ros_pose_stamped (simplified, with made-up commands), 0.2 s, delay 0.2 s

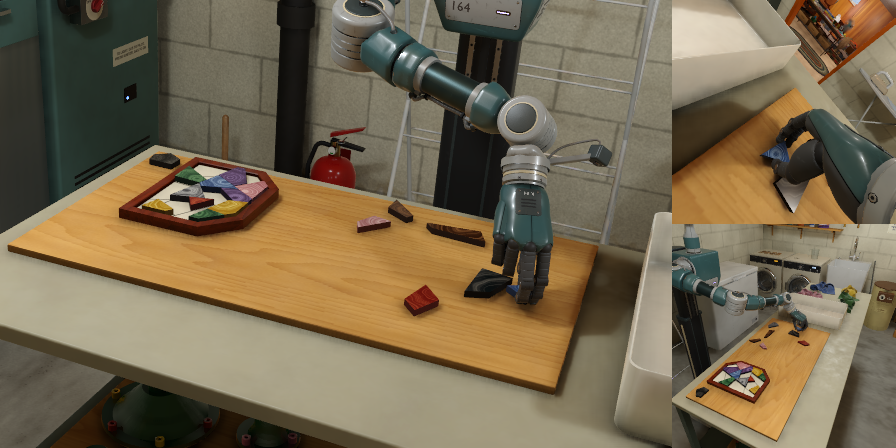R 597 236 32, 1 0 -100, 95 31 1, 24, tips 15 28 124, 24 66 125, 6 68 125, -9 40 59, -21 40 53. Base. Camera 1771 382 656, -85 -31 -43, -37 93 7
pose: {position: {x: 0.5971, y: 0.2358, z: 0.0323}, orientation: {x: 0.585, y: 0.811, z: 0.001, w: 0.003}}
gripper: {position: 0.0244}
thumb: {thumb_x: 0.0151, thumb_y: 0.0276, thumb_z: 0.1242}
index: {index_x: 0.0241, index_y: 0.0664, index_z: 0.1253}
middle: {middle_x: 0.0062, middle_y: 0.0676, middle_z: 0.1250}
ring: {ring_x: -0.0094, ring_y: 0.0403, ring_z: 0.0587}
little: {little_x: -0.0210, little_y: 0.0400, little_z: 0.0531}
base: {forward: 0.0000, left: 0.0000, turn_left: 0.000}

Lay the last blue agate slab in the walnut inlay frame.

pose: {position: {x: 0.5951, y: 0.2250, z: 0.0663}, orientation: {x: 0.586, y: 0.811, z: 0.001, w: 0.003}}
gripper: {position: 0.0098}
thumb: {thumb_x: 0.0151, thumb_y: 0.0316, thumb_z: 0.1232}
index: {index_x: 0.0236, index_y: 0.0627, index_z: 0.1244}
middle: {middle_x: 0.0062, middle_y: 0.0645, middle_z: 0.1242}
ring: {ring_x: -0.0104, ring_y: 0.0427, ring_z: 0.0578}
little: {little_x: -0.0211, little_y: 0.0413, little_z: 0.0534}
base: {forward: 0.0001, left: 0.0000, turn_left: 0.000}
